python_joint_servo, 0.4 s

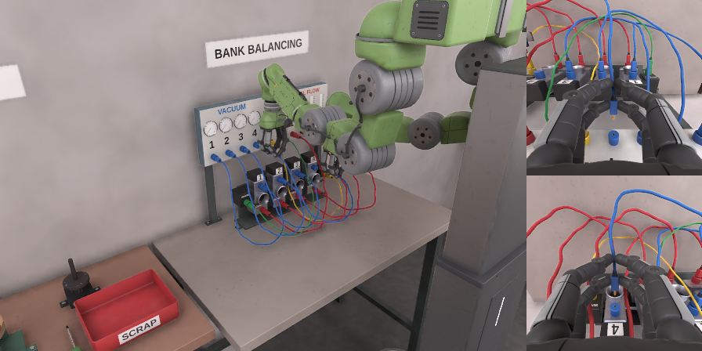R joints -15 -18 78 43 46 -129 -30, 484 -93 955, -1 0 -100, 0 100 0, 0, tips 19 -8 147, 18 8 148, -18 12 146, -18 -11 146. L joints -10 14 68 27 55 -142 -26, 586 108 1058, 0 1 -100, 2 100 1, 0, tips 18 5 147, 18 -10 148, -18 -12 146, -18 11 146. Torso joints 805. Base. Camera -440 891 1590, 73 -52 -43, -59 -80 -3
right.servo_j([-0.254, -0.321, 1.361, 0.746, 0.805, -2.243, -0.518])
right.gripper.move(0.000)
right.move_thumb(0.019, -0.008, 0.147)
right.move_index(0.018, 0.008, 0.148)
right.move_middle(-0.018, 0.012, 0.146)
right.move_ring(-0.018, -0.011, 0.146)
left.servo_j([-0.180, 0.251, 1.188, 0.478, 0.962, -2.480, -0.449])
left.gripper.move(0.000)
left.move_thumb(0.018, 0.005, 0.147)
left.move_index(0.018, -0.010, 0.148)
left.move_middle(-0.018, -0.012, 0.146)
left.move_ring(-0.018, 0.011, 0.146)
torso.move(0.805)
base.move(0.000, 0.000, 0.000)

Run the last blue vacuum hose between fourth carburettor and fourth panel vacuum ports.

right.servo_j([-0.242, -0.221, 1.279, 0.702, 0.771, -2.191, -0.562])
right.move_thumb(0.019, 0.021, 0.129)
right.move_index(0.018, -0.032, 0.118)
right.move_middle(-0.018, -0.027, 0.121)
right.move_ring(-0.018, 0.027, 0.121)
left.servo_j([-0.174, 0.332, 1.107, 0.468, 0.931, -2.438, -0.485])
left.move_thumb(0.018, -0.024, 0.128)
left.move_index(0.018, 0.031, 0.118)
left.move_middle(-0.018, 0.025, 0.122)
left.move_ring(-0.018, -0.026, 0.121)
